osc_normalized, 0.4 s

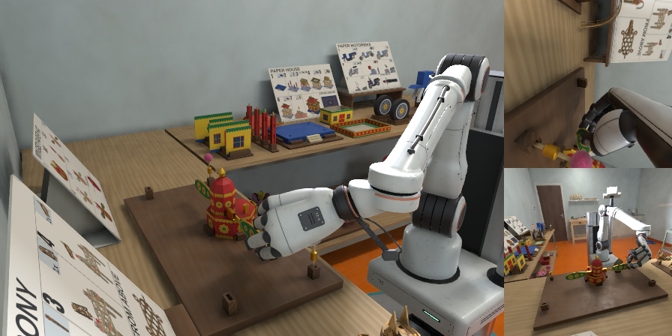R 585 -60 96, -1 -82 -58, 100 2 -4, 0, tips 21 56 176, 33 76 177, 9 74 177, -14 61 79, -31 59 72. Base. Camera 985 511 542, -50 -78 -37, -84 54 0

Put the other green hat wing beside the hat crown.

[0.009, -0.027, 0.004, 0.000, 0.000, 0.000, 1.00, 0.000, 0.000, 0.000, 0.000, 0.000, 0.000, 0.000, 0.000, 0.000, 0.000, 0.000, 0.000, 0.000, 0.000, 0.000, 0.000, 0.000, 0.000]
